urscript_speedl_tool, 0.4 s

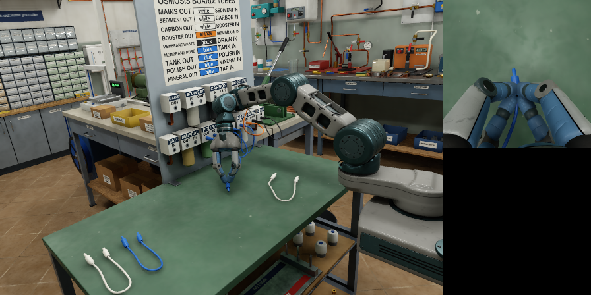R -21 482 1015, -4 90 -43, -65 31 69, 4, tips 0 -10 158, 9 0 159, 0 13 157, -12 0 157. Base. Camera 538, -3 34 94, 100 8 0

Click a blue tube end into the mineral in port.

speedl(in_tool([0.001, 0.000, -0.003, 0.00, 0.00, 0.00]), a=5)
rq_move(255)
set_thumb([0.000, -0.009, 0.005])
set_index([0.014, 0.000, 0.008])
set_middle([0.000, 0.011, 0.008])
set_ring([-0.014, 0.000, 0.008])
set_base([0.000, 0.000, 0.000])
